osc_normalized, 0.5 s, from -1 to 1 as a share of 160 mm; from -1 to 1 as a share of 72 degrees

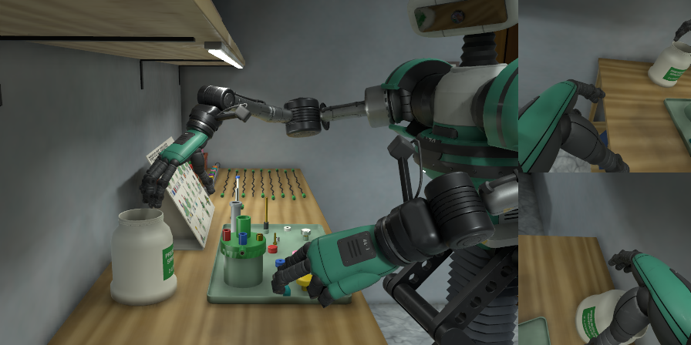R 609 -74 232, -2 -1 -100, 81 59 -2, 96, tips 15 -22 117, 21 116 118, 4 117 118, -12 120 113, -28 116 93. L 431 281 207, -4 -72 -69, -100 -1 7, 96, tips 15 12 123, 23 -106 124, 6 -106 125, -10 -40 66, -21 -39 60. Base. Camera 622 859 474, -17 -96 -20, -98 17 1

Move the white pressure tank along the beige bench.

[0.492, -0.394, -0.036, 0.003, 0.002, -0.080, -1.00, 0.000, -0.080, -0.031, 0.000, 0.054, -0.017, 0.000, 0.036, -0.006, 0.000, 0.000, 0.000, 0.000, 0.000, 0.000, 0.000, 0.000, 0.000, 0.000, 0.000, 0.000, -1.00, 0.000, 0.000, 0.000, 0.000, 0.000, 0.000, 0.000, 0.000, 0.000, 0.000, 0.000, 0.000, 0.000, 0.000, 0.000, 0.000, 0.000, 0.000]
